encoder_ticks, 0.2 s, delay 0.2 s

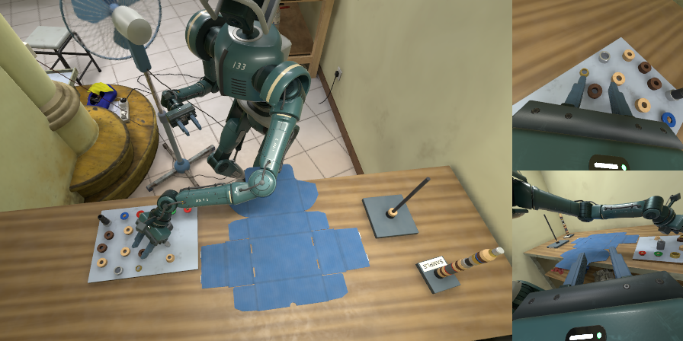R joints -12 13 -8 128 -87 70 -65, 303 -18 162, 11 99 1, 99 -11 1, 42. L joints 61 30 -72 70 24 -50 -121, 702 209 52, 76 5 -64, 7 -100 0, 42. Torso joints 382. Base. Camera 608 661 967, -38 -39 -84, -74 68 1
1913,2199,1956,3507,1062,2839,1309,42,2737,2385,1233,2845,2323,1477,670,42,382,0,0,2048

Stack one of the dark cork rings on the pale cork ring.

1913,2199,1956,3507,1062,2839,1309,42,2718,2372,1228,2812,2301,1509,682,42,382,0,0,2048
